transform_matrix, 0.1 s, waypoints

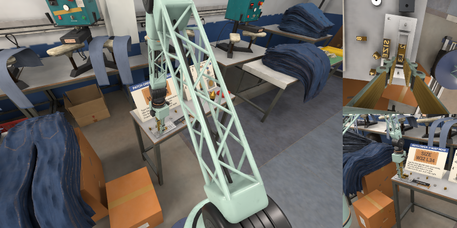R 700 -83 865, 0 0 -100, -99 -16 0, 23. Camera 53 171 1660, 65 -34 -68, -47 -88 0
matrix: 0.156 -0.988 0.003 0.700 -0.988 -0.156 0.000 -0.083 0.001 -0.003 -1.000 0.865; gripper: 0.023

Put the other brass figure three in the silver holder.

matrix: 0.155 -0.988 0.004 0.700 -0.988 -0.155 0.002 -0.083 -0.001 -0.004 -1.000 0.880
